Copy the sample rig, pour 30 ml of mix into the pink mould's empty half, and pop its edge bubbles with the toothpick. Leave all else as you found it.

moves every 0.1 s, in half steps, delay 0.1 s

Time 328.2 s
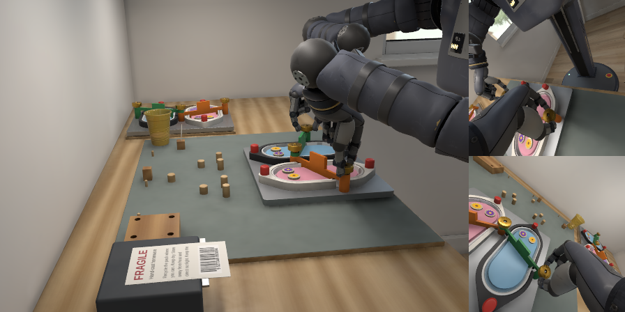C519 R539573508500600500400500494014t514526625i515566625m507545563r490543556l478542551e559525590 L547573440500600500444500417014t515473625i515434625m506455562r490458556l478458551e588545374

R501500502500404500500t500497500e560460575 L502500499498404501500t501502500i500498500
R501498502499402498500t500497500e550450557 L502500499500404500500t500502500m500501502r500501502l500501501
R501498502499410498500t500499500m500499504r500499502l500499502 L500500500501412502500i500499500m500501506r500503503l501502503
R500500500499416498500m500499506r500498506l500499503 L499500498501418502500r500501506l501502506
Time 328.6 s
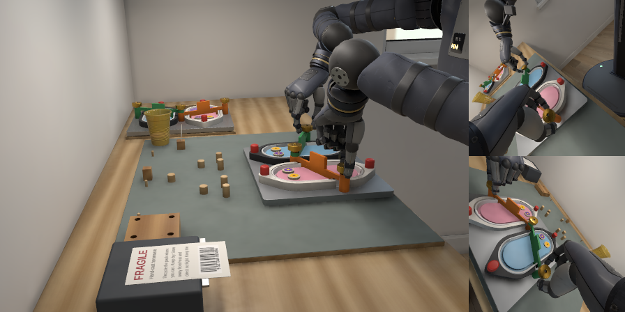C519 R539573508500600501422501437019t514523625i515570625m507545563r490543556l478542551e569517603 L547573440500600499503499400018t515476625i515431625m506456563r490458556l478458551e600545365

R497500500497420500500m500500506r500499504 L500500500500420500500m500500506
R497498500497424500500m500500506r500497504l501498504 L501500502500422500500m500502504r500500503l500500503e530522498
R502500499500422500500m500500502r500498503 L501500502501422502500m500501504r500500502l500500502
R507500496500418500500i501500500m499500502r500499503l501499504 L500500500500420500500m500500502r500500502l500500502e507536518
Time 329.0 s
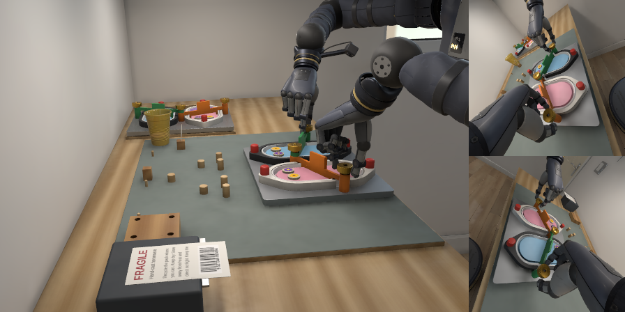C519 R538573508500600500470500404020t514523625i514570626m507544570r490541561l478540555e571513605 L547573440500600499559499419019t515477625i515430625m506457570r490460562l479460557e609545362

R513500494499414498500t501503500i501497500m499500504r500501504l500500503 L500498497500418500500t500498500i500501500m500498503r500500503
R517500496500404497500t501506500i501494500 L503498497500408500500t500494500i500504500
R506500500500396500500t501506500 L502500499500398500500m500499502l501501501
R500500500500406500500t500501500i500494500 L497500503500406500500t500495500i500504500r500500501
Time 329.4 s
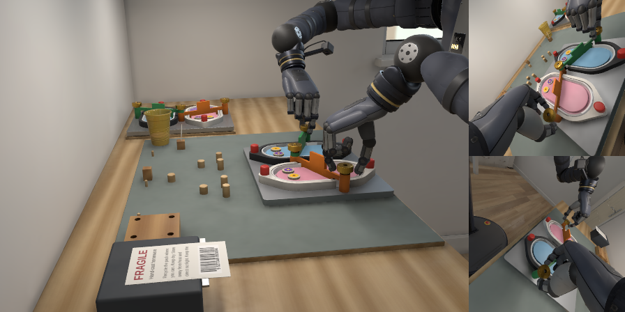C519 R539573508500600500533500405016t515525625i515568626m506544574r490540566l478539559e564515599 L547573440500600500595500469016t515475625i515431625m506457573r490460565l478460559e608554367

R499500498500426500500t499504499i500497499 L498500501497426500500t500499500i500501500
R500500500502472499500t500508498i501493498m500500498r500500499l501500499 L502500499497472500500t501493498i501505499m500500499r500500499l500500499
R501500502502522499500t501513496i502489496m500500497r500500497l501500497 L502500499499522498500t501489497i501509498m500500497r500500497l500500497
R501500502501564502500i502488497m500500497e532488543 L500500500499566498500t501487496i502512497
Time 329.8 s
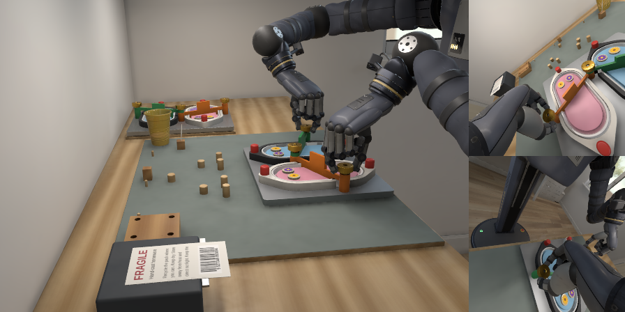C519 R539573508500600500574499432013t515527625i515565625m506544574r490540566l479539559e557517589 L547573440499600501598501518013t515473625i515433625m506456574r490460566l479461560e601562379

R501500502501594502500m500500497r500500497l501500497 L500502500499596498500m500500497r500500497l501500497
R501498502500600500500t503512497i501488497m500500497r500500497l501500498 L500500500500600500500t500486497i502512497m500500497r500500497l501499497
R501500502499592498500i501488496m500500497r500500497l501500498 L500500500500592500500m500500497r500500497
R501500502500586500500m500500497r500500497l500500498e534480534 L500500500500586500500m500500497r500500497l500500498
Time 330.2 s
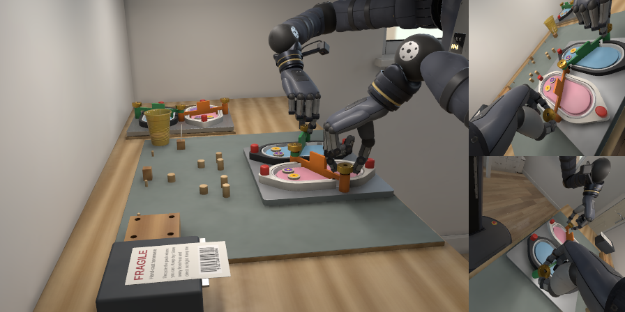C519 R539573508500600501524501403012t514528624i516565625m506544570r490540562l479539556e565515600 L547573440500600499592500461011t516471624i516434625m506456570r490460562l479461556e609552366

R501500502500582500500m500500497r500500497l500500498 L500500500502582499500t500487496m500500497r500500497l500500498
R503500500500580500500e520506517 L500500500502580499500
R503500500500578500500m500500497r500501498l500501498 L500500500502578499500m500500497r500499498l500499498
R503500500500580500500 L500500500502580499500
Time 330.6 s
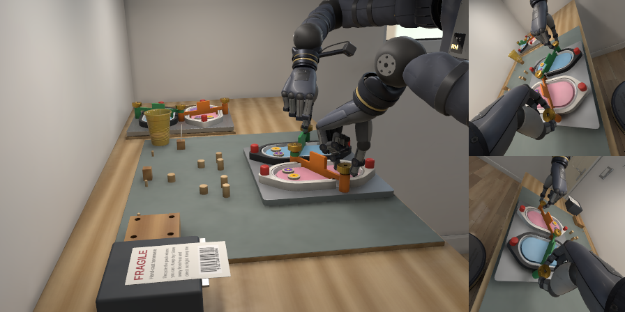C519 R539573508501600501457501410012t514528624i516565625m506544566r490540559l479539553e572514606 L547573440500600499546499411011t516471624i516434625m507456566r491460558l479460553e607545362

R502500499501584502500t504512497m500500497 L500500500501582502500
R502500499501590502500m500501498r499501499l500501499 L501500502500588500500m500499498r499499499l500499499
R502498499498600501500e449530444 L501500502500600500500
R502498499498600501500 L501500502500598500500
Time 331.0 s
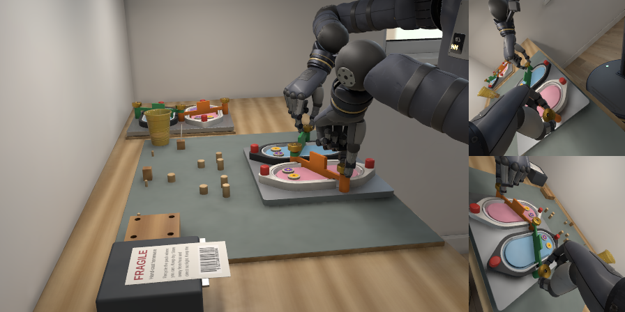C519 R539573508501600501417501445012t514528624i515565625m506545563r490541557l479540552e568519602 L547573440500600500494500400011t515471624i516434625m507456564r490459557l479459552e599545366

R502498499501582502500t504512497r500501499l500501500 L500500500500580500500r500498499
R502498499501554502500 L501500502500554500500
R502498499501526502500 L501500502500524500500
hold
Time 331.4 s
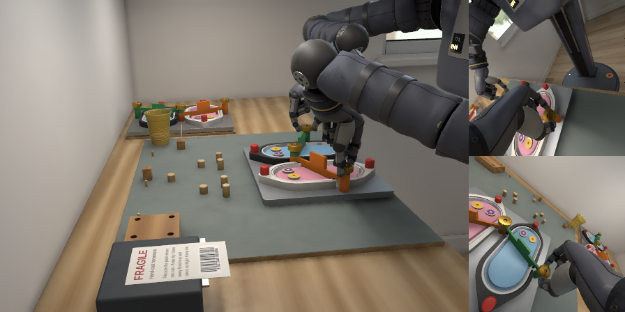C519 R539573508500600500400500500012t515528624i515565625m506545563r490542556l478542551e558525589 L547573440500600500439500421012t516472624i516435625m507455563r490457556l478459551e587545375

R500498497
hold
R500498497500498500500t502507499i501493499 Lt500492498i500506498
R500498497500494500500t500501500i500499500 L500500500498496501500t500499500i500501500
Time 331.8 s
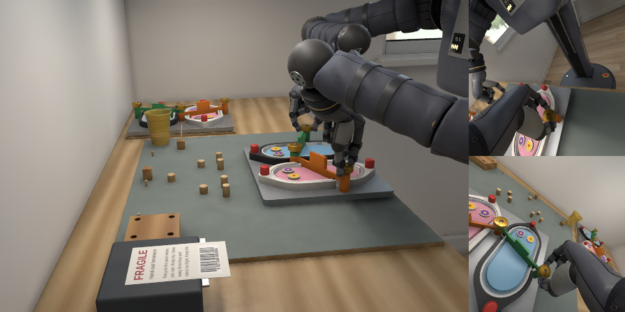C519 R539573508500600500400500503012t515528624i515565625m506545563r490542556l478542551e557525588 L547573440500600500437500422012t516472624i516435625m507455563r490457556l478459551e586545375

R502498499498484501500t500499500i500501500 L500500500498484501500t500501500i500499500
R502500499498470501500t500498500i500503500 L500500500500468500500t500502500i500497500
R500500500500446500500t500497500e533472551 L500500500500444500500t500503500i500496500
R500500500500416500500t500498500 L502500499500416500500
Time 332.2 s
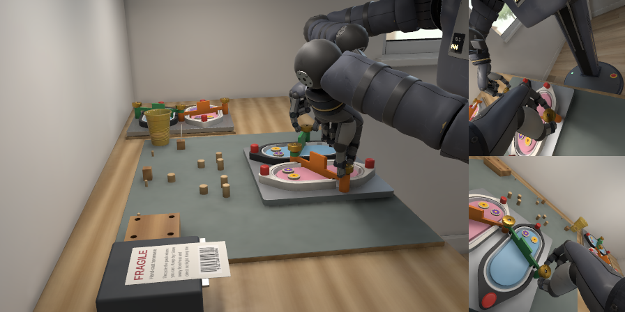C519 R539573508500600500401500486016t515526624i515568625m506545563r490542556l478542551e560524591 L547573441500600500452500412016t515475625i516433625m507455563r490457556l478459551e588545374

R501498502500402500500 L502500499500402500500t500502500i500499500m500500502r500501501l500501501
R501498502500406500500e543458547 L501498502501406502500m500501506r500501502l501502503
R500498500499412498500t500499500i500501500m500499504r500499502l500499501 L500498500501414502500i500499500m500502507r500502506l501502505
R499500498497418500500m500499505r500498503l500500503 L499500498500420500500m500501507r500501504
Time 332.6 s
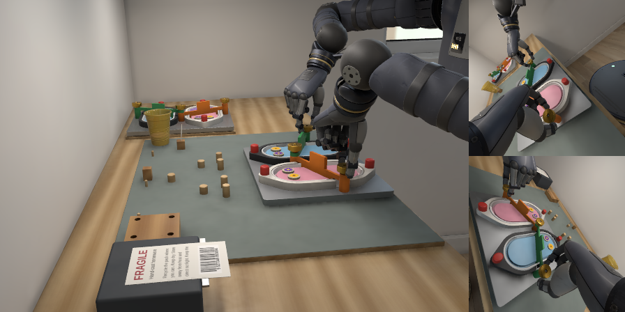C519 R539573508500600501432501427018t515524624i515568625m506545563r490542556l478542551e569516604 L547573441500600500518500402018t515477624i516431625m507456567r490458558l479460553e602545365

R498500501497424500500i500501500m500500506r500499506l501498505 L500500500500424500500m500500506
R500500500499426498500l500499503 L501500502500426500500r500502503l500500502
R503500497499422498500i501500500m500500502r500500504 L500500500500422500500e512520505
R509498495499418498500m500500502l500500502e476520478 L502500499501420502500r500501503l500500502
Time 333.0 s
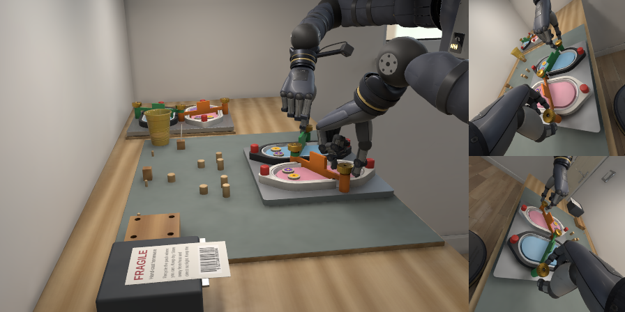C519 R538573509500600501481501402019t514524624i514571625m506544569r490541562l478540556e571512605 L547573440500600499568499427019t515477624i516429625m507457573r490460563l479461557e609545361

R516498494500412497500t501504500i501495500m500499505r500500503l501499504e468538467 L502500499501416502500t500495500i500504500r500499503l500500503
R511500498500402500500t500505500i500495500e457532453 L503498497500404500500
R503502500500396500500i500495500r500500502 L500498500500398500500t499495500i499505500
R497502500500410500500t500499500i500495500 L498500501499412498500t499495500i499500500
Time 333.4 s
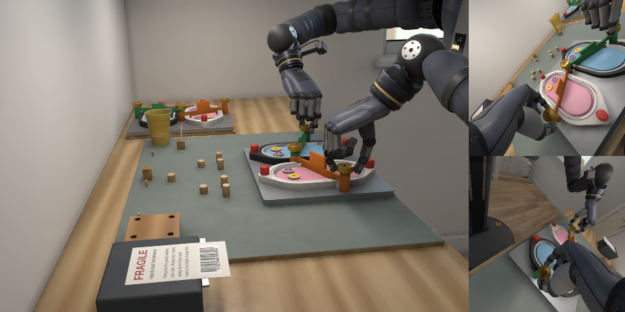C519 R540573508500600500547500412015t515525625i515567626m506543574r490541565l479539559e564517598 L547573440500600501599500484014t515473625i516431626m507457574r490460566l478461560e607553367

R499500498502438499500t500503499i500497499 L497500500497438500500t500498499i500503499
R503498500502488499500t501508498i501492498m500500499r500500498l500500499 L500500500497488500500t501493498i501507498m500500499r500500498l501500498
R501500502500536500500t501513497i502488496m500500497r500500497l501500497 L500500500499536498500t502488496i502511497m500500497r500500497l501500497
R501500502501576502500t501513497e541486554 L500502500499576498500t502487496i502511497
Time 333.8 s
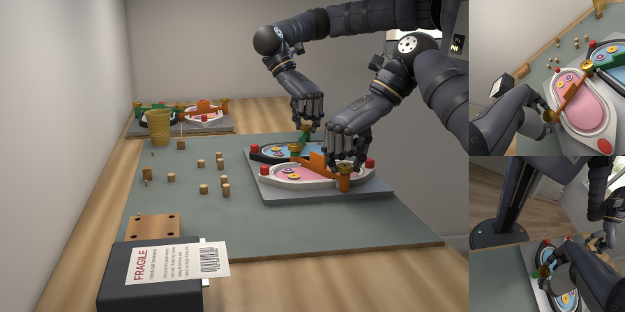C519 R539573508500600500570500428012t514527624i515565625m506543573r490540565l479539559e557519590 L547573440500600500599500512012t515472624i515434625m507457573r490460565l479461559e600561377

R501500502501598502500t502513497i501488497m500500497r500500497l501501497 L501502502499598498500m500500497r500500497l501500497
R500500500500598500500t503513497m500500497r500500497 L501500502500598500500t500487497m500500497r500500497
R500500500499590498500m500500497l500500498 L500500500503590500500i501511497m500500497r500500497l501500498
R501500502500584500500t504513497m500500497r500500497l500500498 L500500500503584500500m500500497r500500497l500500498
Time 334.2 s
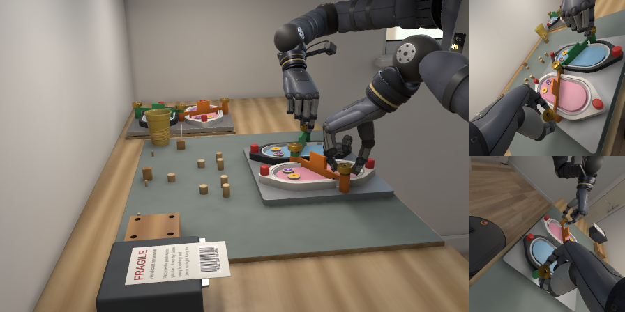C519 R539573508500600501510501401011t513528624i515564625m506543569r490540561l479540555e566516601 L547573440500600499586499448011t515472624i516434625m507457569r490460561l480461556e608550364

R501500502500582500500 L500500500502580499500
R501500502500580500500i502488496m500500497r500501497l500501498 L500500500500580500500t501490498i501509498m500500497r500499497l500500498
R501502502500580500500 L500500500500582500500t501494499i501505499m500500497l500499498
R503502500500584500500m500500497r500501498l500501498 L500500500500584500500t500495499i501504499m500499498r499499499l500499499
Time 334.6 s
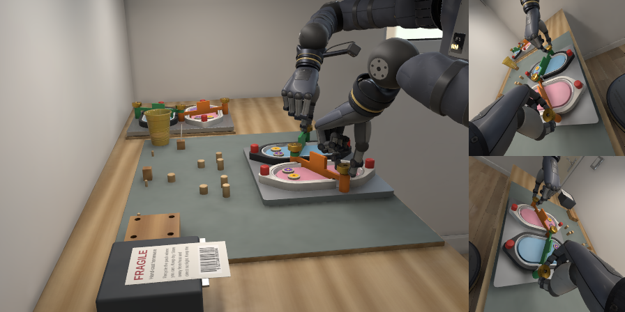C519 R539573508501600501452501412011t514528624i515565625m507544566r490541558l479540553e572515606 L547573440500600499541499409011t515472624i515434625m507456566r491460558l479461553e608543361

R502502499501588502500 L501500502502588499500r499498500l500499500
R502500499501596502500 L501500502500596500500m500499501
R502500499500604500500t504512497m500501499r499501499l500501499 L501500502500604500500
R500500500500592500500 L501500502500590500500t499493498i501506499
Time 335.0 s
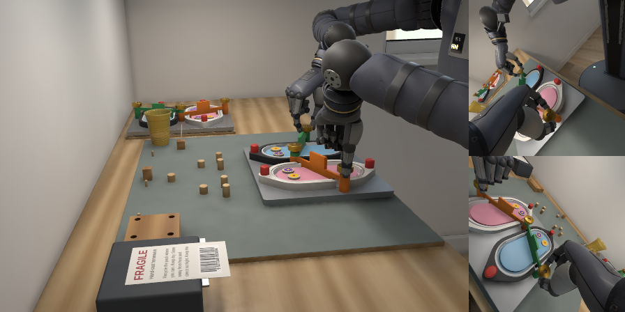C519 R539573508501600500408500462011t514528624i515565625m507544564r490541557l478541551e567521601 L547573440500600500475500403013t515472624i515434625m507455565r490458558l479460553e597544367

R500500500501568502500e454524434 L500500500500568500500t499492498i501507499l500499500
R502498499501538502500 L503500500500538500500t497490497i501509498m500500499r500499499l500499499
R500498497503514500500 L501500502500514500500t497489497i501510497m500500498
Lt497488497i502511497r500499498
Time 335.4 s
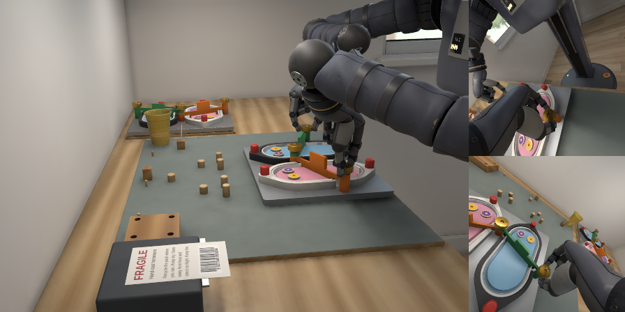C519 R539573508500600499400500503012t514528624i515565625m507544563r490542556l478542551e559527589 L547573440500600501438500422013t516472624i515434625m507455565r490457557l478459552e586544374

Lt497487496i502511497l500500499
Rt503510498i501490498r500501500 Lt498489497i502509498
R502500499500496500500t501504499i500496499 L500500500498498501500t499496499i501503499r500500501
R502500499500490500500t500499500i500501500r500499500 L500500500500492500500t500501500i500499500l500500501
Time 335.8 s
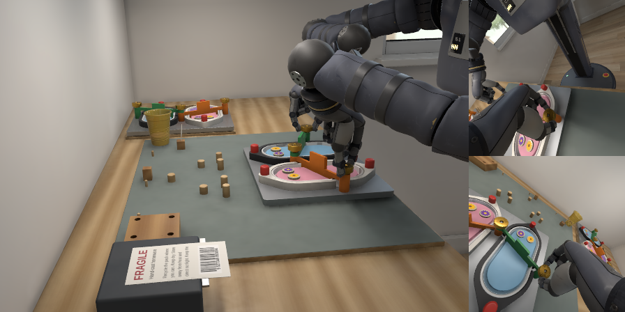C519 R539573508500600500400500503012t514528624i515565625m507544563r490542556l478542551e558527588 L547573440500600500438500422013t517473624i515435625m507455563r490457556l478459551e586544375

R500500500500476500500t500498500i500502500r500499500 L502500499500476500500t500502500i500498500
R499500498503460500500t500497500i500503500 L502500499500460500500t500503500i500497500
R500500500503432500500t500497500 L500500500500432500500
R501500502500406500500 L500500500500406500500t500502500i500499500m500501503r500501501l501500501
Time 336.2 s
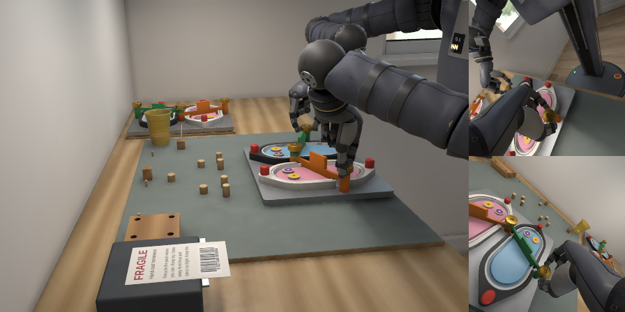C519 R539573508500600501402500480016t513525624i515568625m507544563r490542556l478542551e561525593 L547573440500600500457500410017t517475624i515432625m507455563r490457557l478459552e590544372

R503500503499400498500e553450565 L500500500500400500500t499501500i500499500m500501506r500500502l501501503
R501498502497406500500t501499500m500499503r500499502l500499501 L501498502500408500500m500501507r500503504l500500503
R499498498497414500500i500501500m500500506r500498503l501497503 L500500500500414500500m499500506r500501503l501502505
R497500500499420498500m500499507r500499506l500499504 L499500498501418502500t499500500m499500505
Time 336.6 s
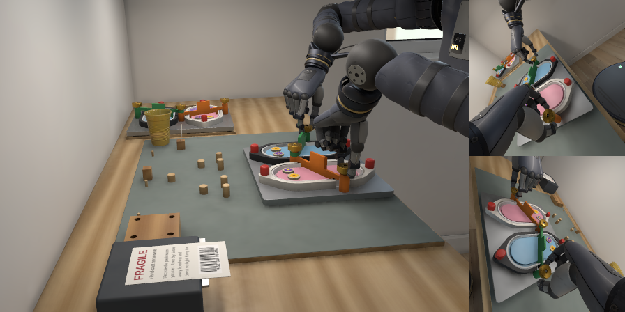C519 R539573508500600501439501421018t514523624i515569625m507544565r490541557l478541551e571517605 L547573440500600499526499403018t516476624i515430625m507457570r490459560l478459555e603544363

R498500501500422500500t501500500m500500506l500499503 L500500500501422502500m500500502r500500502l500500502e534522500
R503500500498420501500i501500500m500499503r500500503l500500502 L503500500500422500500m500500502r500500502l500500502
R507500496499418498500m500500502r500500502l501500502 L502500499500420500500r500500502e507536520
R515500493500416497500t500502500i501497500m500500503r500500504l501499505 L502498499500418500500t500498500r500501503
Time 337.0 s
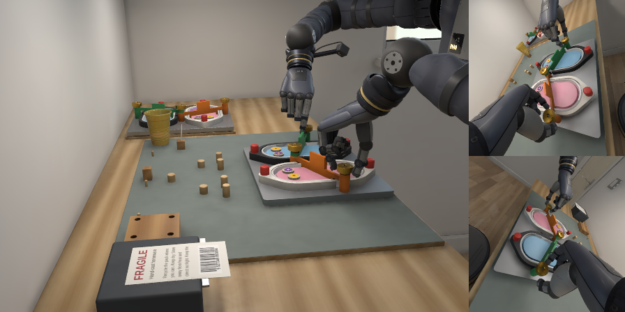C519 R537573509499600500491500400019t515523624i514571625m507543571r490540562l478540555e570513605 L547573440500600500575500434018t515477624i515430625m506457573r490459563l478460559e610547362

R520500493500404497500t500505500i501494500 L503498497500408500500t500495500i500503500
R506498500500394500500 L502500499498398501500
R500500500500404500500t500499500i500495500 L498500501498406501500t500495500r500500501
R497502500502428499500t500499500i500495500 L498500501499426498500t500499500i500498500
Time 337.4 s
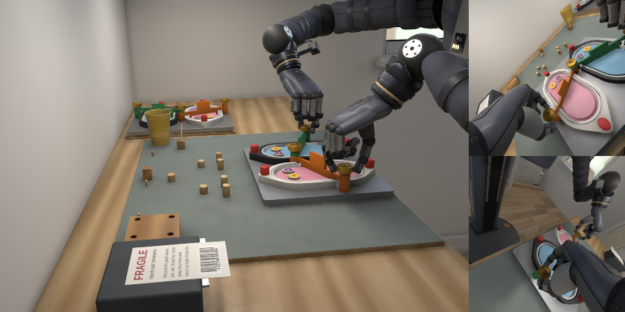C519 R539573508500600500558500419014t515525625i515566626m507543574r490540566l479539560e562517596 L547573440499600500600501497014t515473625i515431625m506457574r490460566l478461559e606557371

R500502500502472499500t500504499i500496499 L500500500499472498500t501495499i500503500
R503500500500522500500t500510498i501491497m500501498r500500497l500501498 L500500500499522498500t501490497i501508498m500500498r500500497l500500498
R501500502501566502500t501514497i502488496m500500497l501500497e535490546 L500500500497566500500t501487496i501512497m500500497l501500497
R500500503500594500500m500500497r500500497l501500497 L500502500499594498500m500500497r500500497
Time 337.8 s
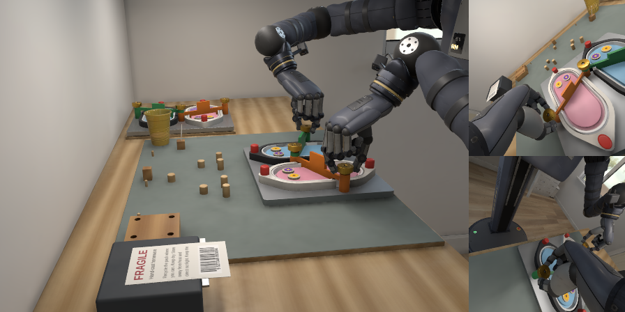C519 R539573508500600500564500423012t513527624i515564625m507544573r490540565l479539559e558518591 L547573440500600500600500505012t517472624i516433625m506457573r490460564l478461558e602561377

R498500501500600500500t504513497i502488497m500500497r500500497l501501497 L500500497500600500500t498487497i501510498m500500497r500500497l501499497
R500500500500592500500m500500497r500500497l501500497 L499500496500594500500m500500497r500500497
R500500500500586500500m500500497r500500497l500500498 L497500497500586500500t494489497m500500497r500500497l500500498
R501500502500582500500m500500497r500500497l500500498 L496500498502582499500i502511497m500500497r500500497l500500498
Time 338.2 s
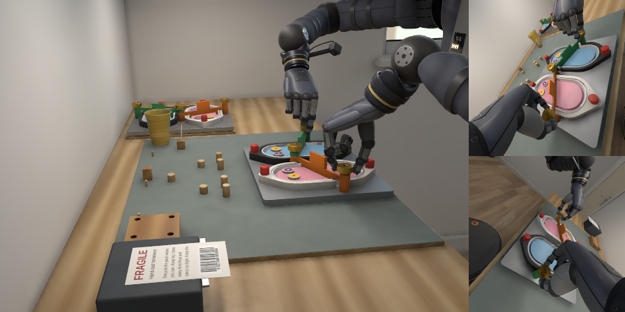C519 R539573508500600501500501400011t512528624i516565625m507544569r490540561l479539555e568516602 L547573440500600499580499440010t519470624i515433625m506457569r490460561l479460555e610550364

R500500503500580500500t508512497m500500497l500500498 L497500500503580500500
R498500501500580500500t510512497m500500497r500501497l500501498 L498500501503580500500t494490497i502512497m500500497r500499498l500499498
R497502503500582500500t512512497m500500497 L498500501502584499500
R494502502501586502500 L494500500500586500500
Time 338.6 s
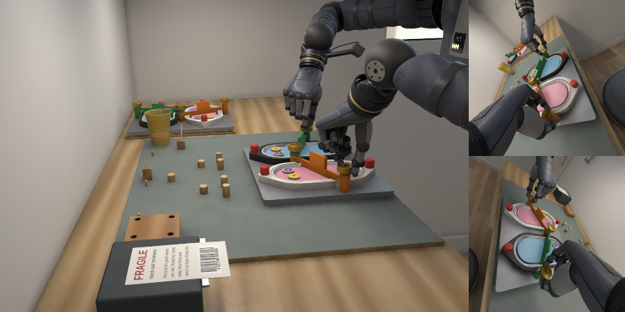C519 R540573507501600500445501417010t515529624i517565626m507544565r490540558l479540552e572515606 L548573441500600500533500406009t519469624i516435625m506457565r490459558l479459552e607545362

R491502505501594502500t503510498i500488496m500501498r500501499l500501499 L492500499500592500500t493491497m500499498r499499499l500499499
R489502509501606502500t497505499 L492500499500604500500
R492502507500600500500r500501499l500501499e440532428 L490498501502600499500t490493498m500499499r500499499
R494502508503580500500t498507498r499501499 L487496503502580499500t494492498r500499499
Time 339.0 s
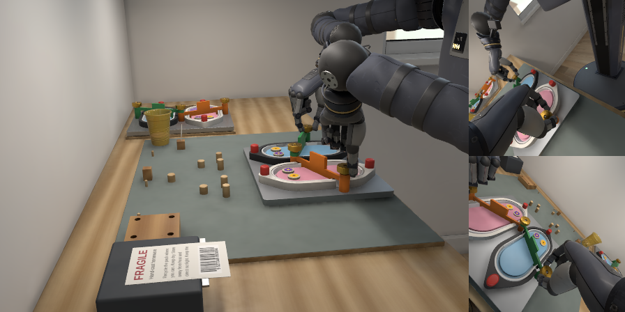C519 R540573507500600499404500472009t517531624i516564625m507545563r490541557l478541551e565522598 L549573440500600499464499407004t523465623i516437624m506456563r490459557l478458551e595545369

R495502512503554500500t502509498r499502499 L487496506500552500500
R497502515503526500500 L491498508500524500500
Rt500508498 Li502512497r500499499
Rt499507498
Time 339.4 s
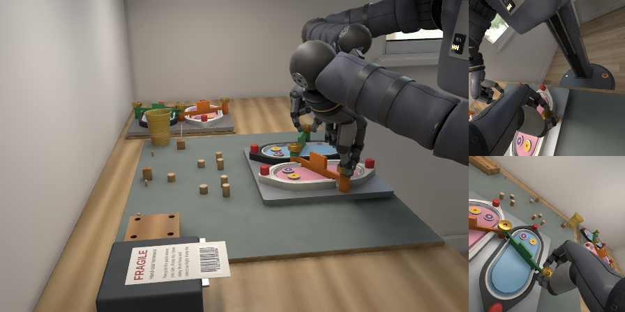C519 R539573506499600498400499502006t519532624i517561625m507545563r490543556l478542551e558526588 L548573439501600500438500422005t524465623i515434625m506455563r490458556l478458551e586545375

Rt498508497
R500500506500500500500 L500500506500500500500 B500500500
hold
hold
hold
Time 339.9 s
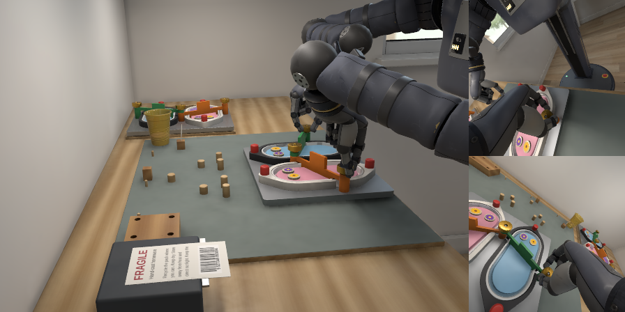C519 R539573506499600498400499502005t518533623i516561624m507545563r490543556l478542551e557527587 L548573440501600500438500422005t524466623i516436625m506455563r490457556l478458551e587545375

R499500508
R500500503500500500500 L500500503500500500500
hold
Rt499508498i501490497
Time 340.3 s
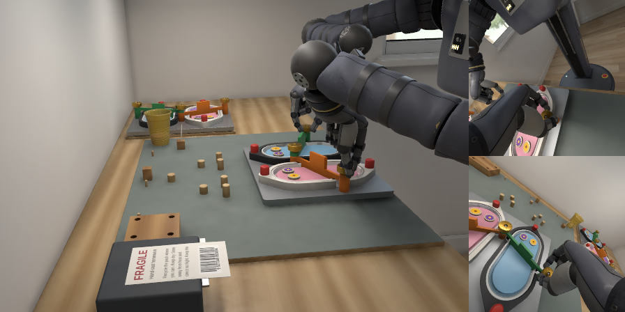C519 R539573505498600497400498502005t518533623i516561624m507545563r490543556l478542551e557527587 L549573439501600499438500422005t523465623i516437625m506455563r490457556l478458551e587545375

hold
Rt499506499i501492498 Lt496493498i500506498
Rt500502499i501498499 Lt499497499i500502499
Rt500499500i500501500 Lt500501500i500499500
Rt500498500i500502500 Lt500502500i500498500
Rt499497500i499503500 Lt499503500i500497500
Rt499496500i499504500 Lt499504500i500496500
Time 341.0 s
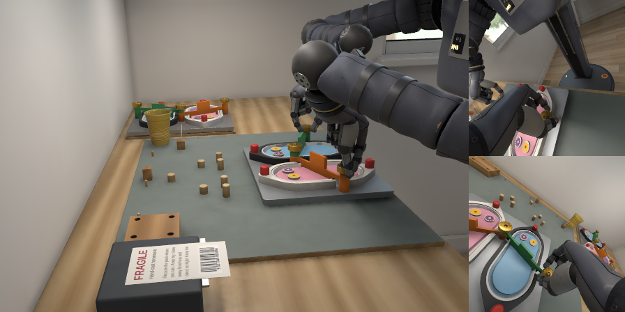C519 R539573505498600497400498502007t518532623i516562625m507545563r490543556l478542551e557527587 L549573439501600499438500422006t523467623i516436625m506455563r490457556l478458551e587545374

Rt498492500i499508500m500499505r500499502l500499501 Lt496510501i500493501m500501505r500501502l500500502
Rt498492501i500509501m500499506r500498506l501498505 Lt493511501i499493501m500500506r500502506l501502505
Ri500506501m499500506r500499504l500499504 Lt492511500i499496500m500500506r500501505l500501503
Rm499500506r501497504l501498504 Lt496504500i499499500m500500506r500501503l501502505
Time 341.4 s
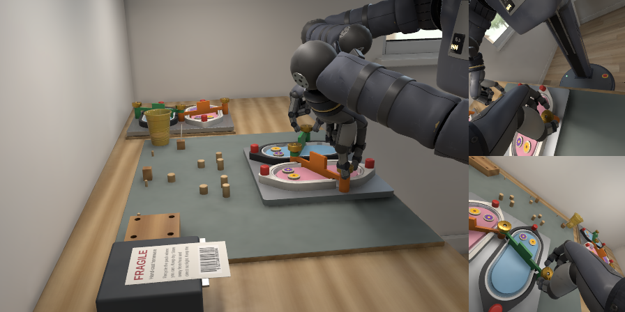C519 R539573506499600497400499502018t517524623i515570625m507544567r490542558l478541553e557527587 L548573440501600500438500422019t519476624i516429625m506456567r490458558l478459553e587545375

Rt499499500m500500505r501498504l501498503 Lt499500500m500501505r500502503l500501504
R500500500t499500500m500499503l501499503 Lt500498500r500502503l501501503
Rm500500502r500500502 Lm500500502r500501503l500500502
Rr499500502l500500501
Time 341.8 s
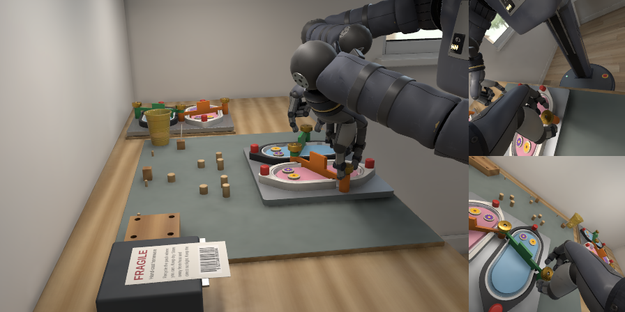C519 R539573506499600498400499502022t515521624i515573626m506543573r491539564l479538558e557527587 L548573440501600500438500422023t515480624i515428625m506457573r490461563l479461558e587545375

Rl500500501
R500498500r500501501 L500496500r500499501
R498480501503502497500r500501501l500501501 L496476498501502502500
R498460501506500498500 L490454495501500502500r500499501e485462489
R496466495504482499500 L486454478506486500500e502456472
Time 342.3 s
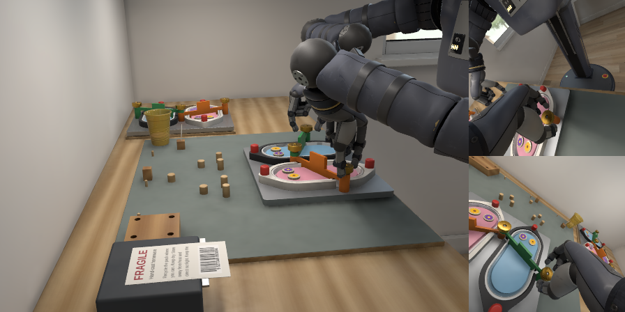C519 R539571506499600498400499503022t515521624i515573626m506543574r490540566l479539559e557526587 L548571440500600500437500422022t515479624i515428625m506457574r490460565l478461559e586544375

R495484491502462499500 L482468455510470499500e531474460
R495494485499454498500 L478478432516458500500
R496496483499452498500 L472480413518448500500
R494498478499448498500 L469482403521442500500
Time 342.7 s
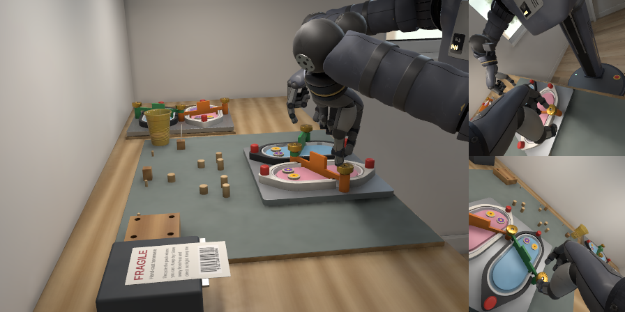C519 R538566504501600500402501480022t515521624i515573626m506543574r490540566l478539560e558522590 L544564431500600507453506412022t515479624i515428625m506457574r490460566l478461559e592538367

R492500475499446498500 L467484401521442500500e577492457
R489500472499440498500e509484516 L467484401521442500500
R489500469499432498500 L469482403521442500500
R488500468497428500500 L469482403521440500500
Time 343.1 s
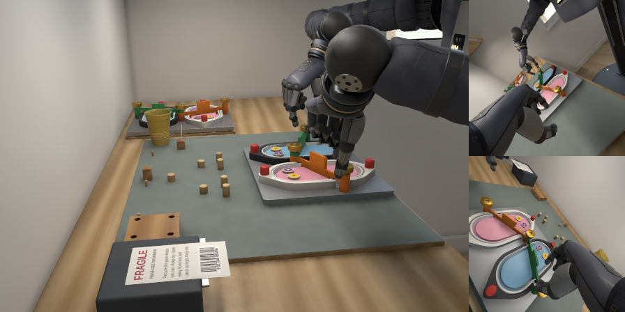C519 R536566499502600500418502443022t515521624i515573626m506543574r490540566l478539560e561519594 L537560411494597522495521402022t515479624i515428625m506457574r490460566l478461559e608535357

R488502468496428498500 L469484403520442499500
R488502468499430498500 L471484409520446499500
R488502468499430498500 L475486419518450500500
R490502467499428498500 L482490442511464501500
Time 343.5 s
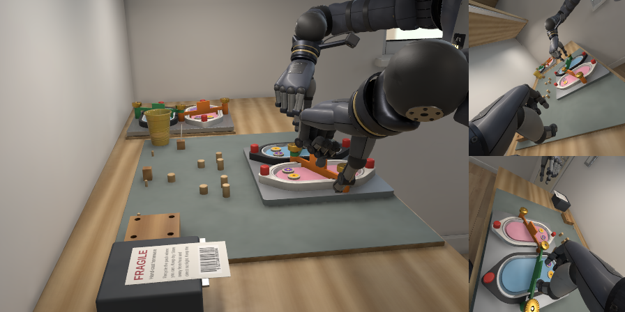C519 R534566492503600501458502409022t515521624i515573626m506543574r490540566l478539560e559517592 L529556390483593532535536414022t515479624i515428625m506457574r490460566l478461559e620531352

R490500467498428501500 L488494468506480500500
R490502467498428501500 L494498490503492500500
R490504467500428500500
R490502467500428500500e465510422
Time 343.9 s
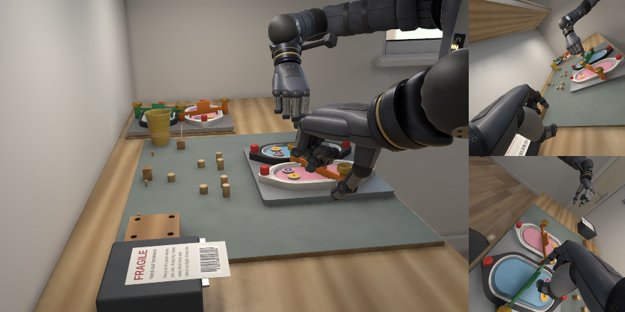C519 R531567485503600502510501400022t515521624i515573626m506543574r490540566l478539560e552520582 L526554382477591534550541424022t515479624i515428625m506457574r490460566l478461559e624529351

R491502468498428501500e468504420
R491500468498430501500
R491500471498434501500
R492502478500452500500
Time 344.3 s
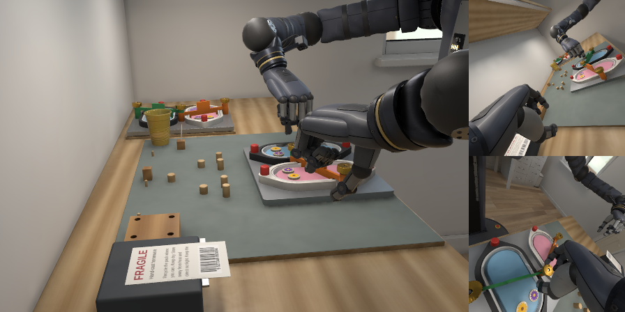C519 R529567478502600502559501419022t515521624i515573626m506543574r490540566l478539560e545521564 L526554382477591534550541424022t515479624i515428625m506457574r490460566l478461559e625529351

R497502487500472500500
R499500496500488500500
L501498502
hold
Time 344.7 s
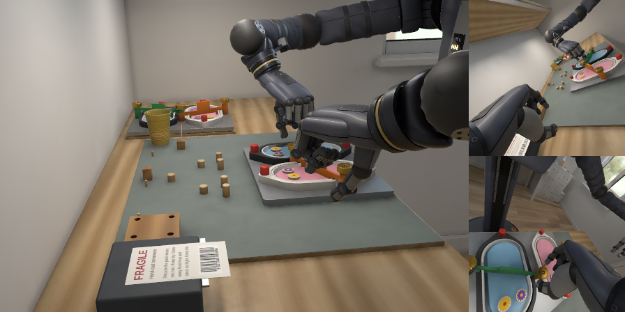C519 R528568474502600502577500436022t515521624i515573626m506543574r490540566l478539560e543522554 L526554382477591534550541424022t515479624i515428625m506457574r490460566l478461559e625529351

hold
hold
R502508493497498503500
R501518489495496504500
R502524490
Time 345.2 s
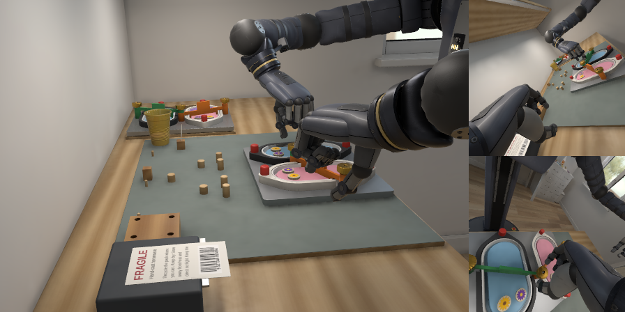C519 R528568474501600502577500437022t515521624i515573626m506543574r490540566l478539560e543522554 L526554382477591534550541424022t515479624i515428625m506457574r490460566l478461559e625529351

R500524494498500501500
R502516499
hold
hold
